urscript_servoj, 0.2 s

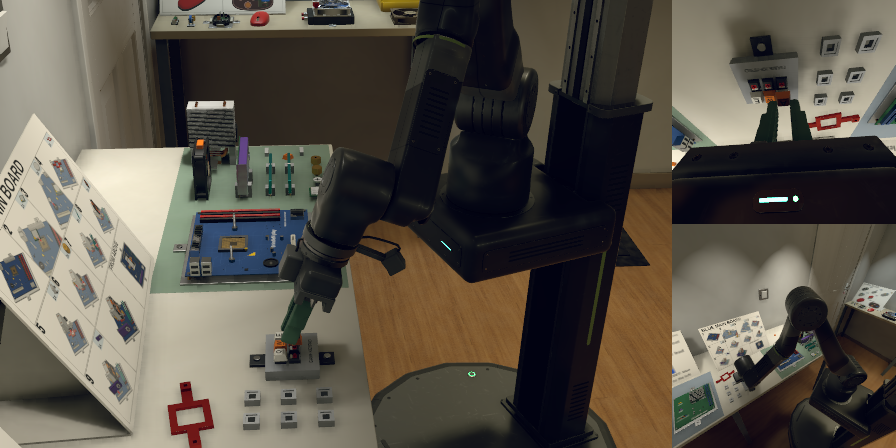R joints -43 46 96 -36 33 92, 527 266 67, 34 -12 -93, 33 94 0, 14. Torso joints 434. Base. Camera 829 1122 705, -35 -81 -47, -92 39 0
servoj([-0.7496, 0.8019, 1.6827, -0.6287, 0.5747, 1.6101])
rq_move(222)
set_torso([0.434])
set_base([0.000, 0.000, 0.0000])

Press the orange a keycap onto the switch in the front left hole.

servoj([-0.7476, 0.8005, 1.6846, -0.6276, 0.5724, 1.6071])
rq_move(228)
